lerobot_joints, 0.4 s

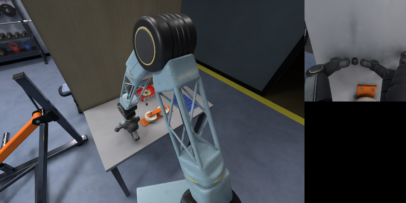R joints -22 31 7 123 -7 26 9, 529 250 6, -1 0 -100, 90 43 -1, 26, tips 0 -26 158, 30 125 156, 0 24 160, -30 125 157. Torso joints 482. Camera 21 191 789, 72 -11 -69, -15 -99 0
{"j1.pos": -22.4, "j2.pos": 31.0, "j3.pos": 6.5, "j4.pos": 123.3, "j5.pos": -7.0, "j6.pos": 26.3, "j7.pos": 9.0, "grip.pos": 17, "thumb_x.pos": 0.0, "thumb_y.pos": -26.1, "thumb_z.pos": 157.8, "index_x.pos": 30.3, "index_y.pos": 125.1, "index_z.pos": 156.4, "middle_x.pos": 0.0, "middle_y.pos": 23.5, "middle_z.pos": 160.2, "ring_x.pos": -30.3, "ring_y.pos": 125.0, "ring_z.pos": 156.6, "t1.pos": 482.4}

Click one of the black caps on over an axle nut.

{"j1.pos": -22.4, "j2.pos": 31.0, "j3.pos": 6.5, "j4.pos": 123.3, "j5.pos": -7.0, "j6.pos": 26.3, "j7.pos": 9.0, "grip.pos": 10, "thumb_x.pos": 0.0, "thumb_y.pos": -21.1, "thumb_z.pos": 157.8, "index_x.pos": 30.3, "index_y.pos": 125.2, "index_z.pos": 156.3, "middle_x.pos": 0.0, "middle_y.pos": 16.9, "middle_z.pos": 160.2, "ring_x.pos": -30.3, "ring_y.pos": 125.1, "ring_z.pos": 156.5, "t1.pos": 482.4}
